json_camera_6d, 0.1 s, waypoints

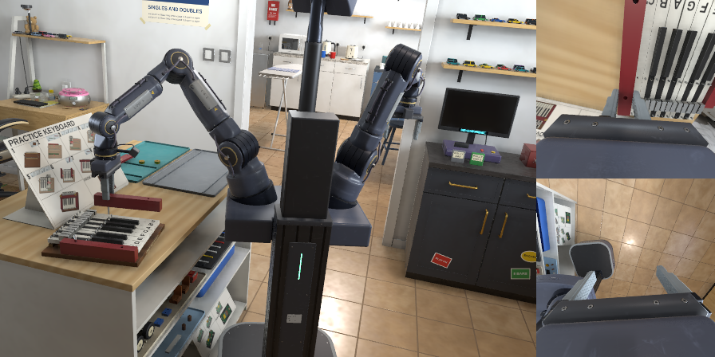R 515 -166 1776, -8 93 35, 100 5 8, 110. L -501 48 1433, -7 93 35, -9 35 -93, 24. Base. Camera 1544, 8 -93 -35
{"right": {"position": [0.515, -0.166, 1.776], "rotation": [-0.055, -0.357, 0.932, 0.996, 0.051, 0.078], "gripper": 0.110}, "left": {"position": [-0.501, 0.048, 1.433], "rotation": [0.994, 0.095, -0.056, -0.085, 0.346, -0.935], "gripper": 0.024}, "base": [0.000, 0.000, 0.000]}

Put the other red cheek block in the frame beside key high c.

{"right": {"position": [0.515, -0.166, 1.777], "rotation": [-0.055, -0.358, 0.932, 0.996, 0.052, 0.078], "gripper": 0.110}, "left": {"position": [-0.502, 0.053, 1.435], "rotation": [0.993, 0.103, -0.061, -0.093, 0.345, -0.934], "gripper": 0.000}, "base": [-0.001, 0.000, 0.000]}
